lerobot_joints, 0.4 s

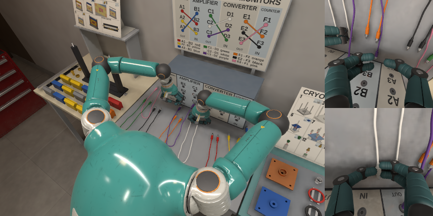R joints 114 45 -88 102 86 -66 -20, 494 0 4, 9 15 -98, -23 96 13, 4, tips 0 -12 128, 12 8 130, -12 10 130. L joints 110 71 -76 117 90 -78 -5, 491 151 88, 14 -9 -99, -21 97 -12, 18, tips 0 18 130, 12 -17 131, -12 -17 131. Torso joints 377. Base. Camera -114 -277 868, 51 44 -74, 56 -82 -10
{"right_j1.pos": 113.6, "right_j2.pos": 44.9, "right_j3.pos": -88.4, "right_j4.pos": 102.1, "right_j5.pos": 85.8, "right_j6.pos": -66.3, "right_j7.pos": -19.9, "right_grip.pos": 3, "right_thumb_x.pos": 0.0, "right_thumb_y.pos": -12.1, "right_thumb_z.pos": 128.2, "right_index_x.pos": 11.5, "right_index_y.pos": 8.2, "right_index_z.pos": 129.8, "right_middle_x.pos": -11.5, "right_middle_y.pos": 9.8, "right_middle_z.pos": 129.8, "left_j1.pos": 110.4, "left_j2.pos": 71.0, "left_j3.pos": -76.0, "left_j4.pos": 117.0, "left_j5.pos": 90.2, "left_j6.pos": -77.7, "left_j7.pos": -5.4, "left_grip.pos": 15, "left_thumb_x.pos": 0.0, "left_thumb_y.pos": 18.4, "left_thumb_z.pos": 129.6, "left_index_x.pos": 11.5, "left_index_y.pos": -17.1, "left_index_z.pos": 131.0, "left_middle_x.pos": -11.5, "left_middle_y.pos": -17.2, "left_middle_z.pos": 131.0, "t1.pos": 376.7, "forward.pos": 0.0, "left.pos": 0.0, "turn_left.pos": 0.0}

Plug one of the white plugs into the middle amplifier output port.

{"right_j1.pos": 119.8, "right_j2.pos": 48.6, "right_j3.pos": -86.3, "right_j4.pos": 104.3, "right_j5.pos": 92.4, "right_j6.pos": -70.5, "right_j7.pos": -20.8, "right_grip.pos": 0, "right_thumb_x.pos": 0.0, "right_thumb_y.pos": -3.1, "right_thumb_z.pos": 123.2, "right_index_x.pos": 11.5, "right_index_y.pos": 0.2, "right_index_z.pos": 125.8, "right_middle_x.pos": -11.5, "right_middle_y.pos": 1.8, "right_middle_z.pos": 125.8, "left_j1.pos": 111.2, "left_j2.pos": 69.4, "left_j3.pos": -75.8, "left_j4.pos": 116.7, "left_j5.pos": 90.1, "left_j6.pos": -78.4, "left_j7.pos": -3.5, "left_grip.pos": 15, "left_thumb_x.pos": 0.0, "left_thumb_y.pos": 18.9, "left_thumb_z.pos": 129.6, "left_index_x.pos": 11.5, "left_index_y.pos": -17.5, "left_index_z.pos": 130.9, "left_middle_x.pos": -11.5, "left_middle_y.pos": -17.0, "left_middle_z.pos": 130.9, "t1.pos": 374.3, "forward.pos": 0.0, "left.pos": 0.0, "turn_left.pos": 0.0}
